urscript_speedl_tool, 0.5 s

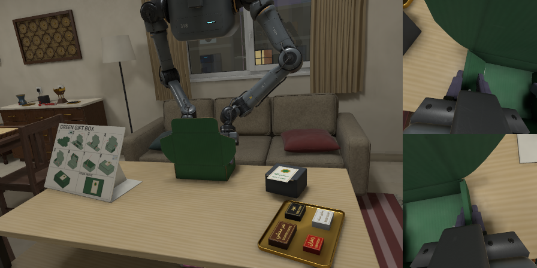R -144 523 1225, -18 84 -52, -95 0 32, 13. L 59 480 1163, -15 82 -55, -95 2 30, 34. Base. Camera 545, -3 29 96, 99 10 0

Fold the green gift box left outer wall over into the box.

speedl(in_tool([0.000, 0.000, 0.000, 0.00, 0.00, 0.00]), a=5) # right
rq_move(244) # right
speedl(in_tool([0.000, -0.001, 0.000, 0.00, -0.01, -0.01]), a=5) # left
rq_move(138) # left
set_base([0.000, 0.000, 0.000])
